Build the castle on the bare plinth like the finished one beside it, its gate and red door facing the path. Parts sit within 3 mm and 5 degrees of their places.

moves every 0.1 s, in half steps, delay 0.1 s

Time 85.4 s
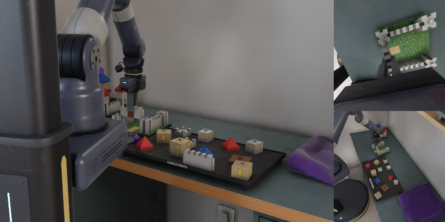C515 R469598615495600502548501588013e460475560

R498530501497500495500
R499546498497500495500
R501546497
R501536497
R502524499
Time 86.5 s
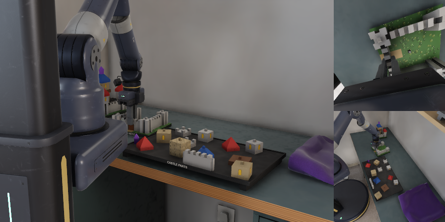C515 R469611615500600500548500588013e459484566

hold
hold
R500498500
R500490500
R501474497
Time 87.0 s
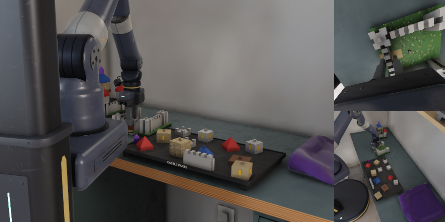C515 R469611615499600500548501588023e459484566

R501454497
R502436496
R506428488
R512428475
R522438458500502500503
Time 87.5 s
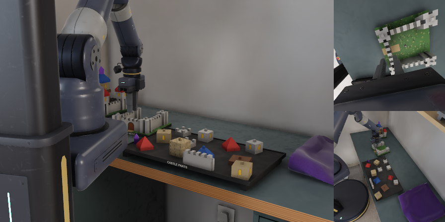C515 R470596614500600500548500588023e459475560

R531450440
R540466424500504500500
R546482415
R551494409500504500500
R550498407500504500500
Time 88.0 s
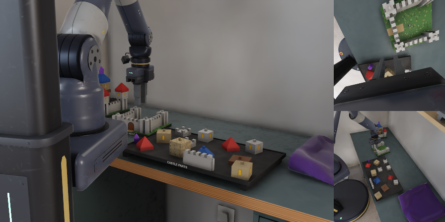C515 R480586596499600500550500587026e462463546

R550498407
R549498410499504498500
R549498410
R550496407499504498500
R550496407498504501500
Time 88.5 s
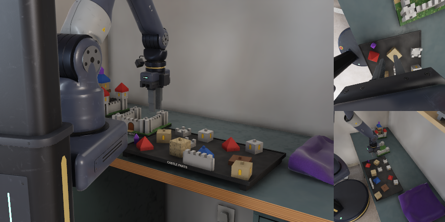C515 R493586571500600501553500585026e470456534

R549498410498504501500
R549498410499504498500
R549498410
R551498409499504498500
R550498407
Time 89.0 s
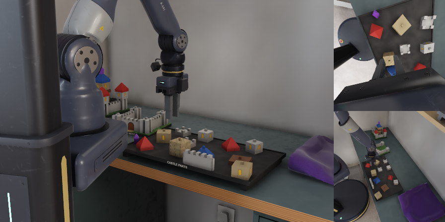C515 R507585547499600501556500583026e477452521

R548500408500504500500
R549504410
R547514417497504499500
R541528426
R532538444499502498500
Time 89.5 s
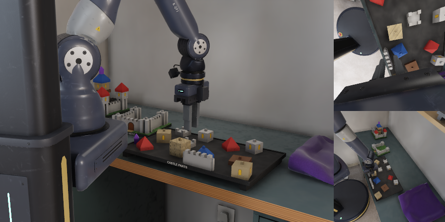C515 R519588523499600500559500581026e485452509

R522540465
R510538483
R504536492
R502528496
hold
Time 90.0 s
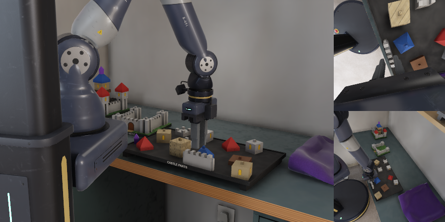C515 R523598516499600500559500581026e496459507

hold
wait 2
R498500501
R498500504
hold
hold
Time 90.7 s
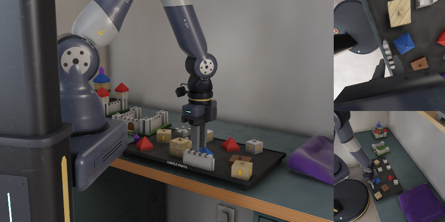C515 R523599517500600500559500581026e498460508

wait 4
R499508498
R498518501
R498528501
R500534500
R500530500
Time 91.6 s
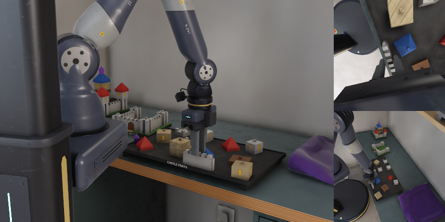C515 R523603517500600500559500581026e501462509

R500520500
R500510500
hold
hold
R500498500500500500474
hold
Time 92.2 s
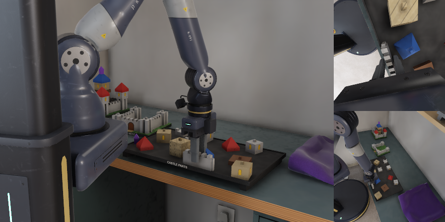C515 R523607517500600500559500581026e505466511

R498500501
hold
hold
R499500498
hold
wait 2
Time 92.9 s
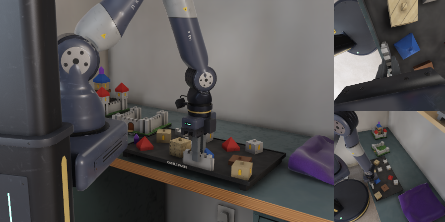C515 R523607517499600500559500581013e505466511

R500490500
R498474501
R498452504
R496436508
R490432524
R484438543501498502500
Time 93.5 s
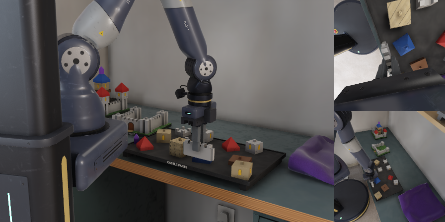C515 R523598518500600500559500581013e497459509

R479452568
R474466589501496502500
R469480599
R468490602501498502500
R467494603501496502500
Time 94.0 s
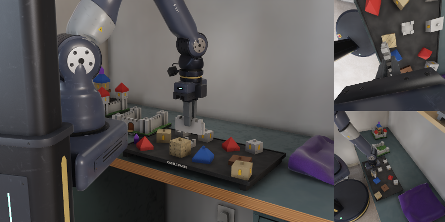C515 R517587537499600500557500582013e483453515

R467496603
R469496602504498502500
R468496605504496502500
R467496603
R467496603501498502500
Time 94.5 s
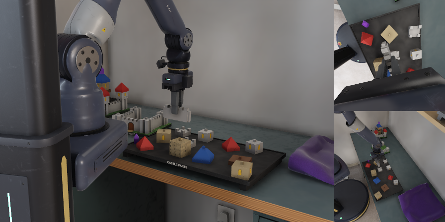C515 R508585565498600501555500584013e478456528

R468494602501496502500
R468494602
R469494602503498501500
R467494600503496501500
R467494600501496502500
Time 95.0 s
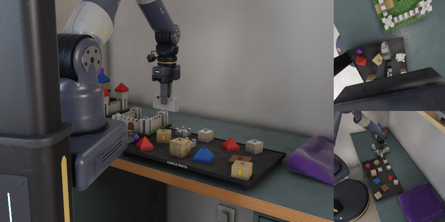C515 R499584593497600501552501585013e473463542

R469494599501498502500
R469494602501498502500
R469496599503496501500
R467498600503496501500
R470502597501496502500
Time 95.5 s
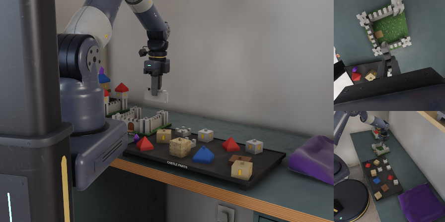C515 R491583620496600501550501587013e469474556

R473514587
R478528574503498501500
R485532549
R494530523
R498526508501500502500
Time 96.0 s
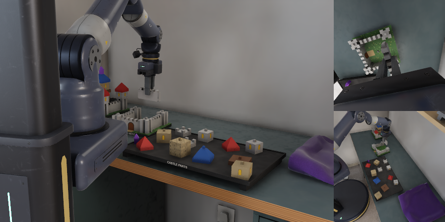C515 R484588642496600502548501588013e466490568

R499522503
R500512500
hold
hold
hold
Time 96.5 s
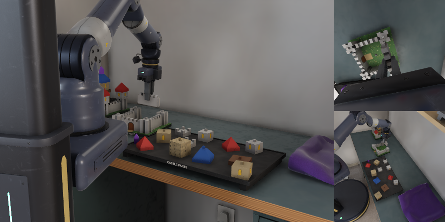C515 R484593643495600502548501588013e467494570

hold
R501498497
R502498496
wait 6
R499512498
R499526498
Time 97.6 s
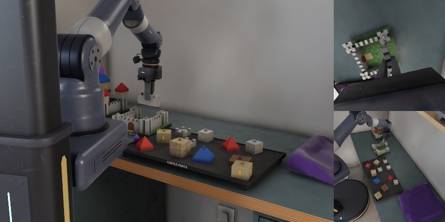C515 R484593643495600502548501588013e467494570

R499526498
R501514497
R501506497
R502502496
R502502499498498497500
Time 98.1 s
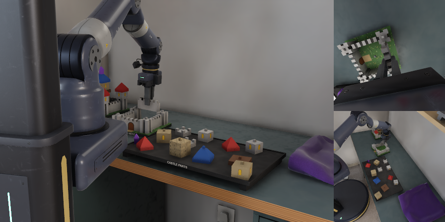C515 R484598643495600502548501588013e467496571

R500510500495498493500
R497530499497500492500
R499546498
R501548497499500498500
R502536499
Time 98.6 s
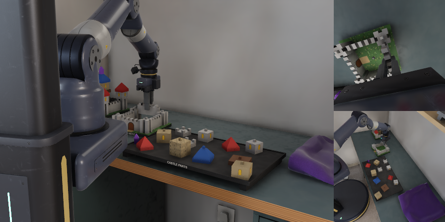C515 R483605643499600500547501588013e466501573

R500522500
R499512498
hold
R501500497
hold
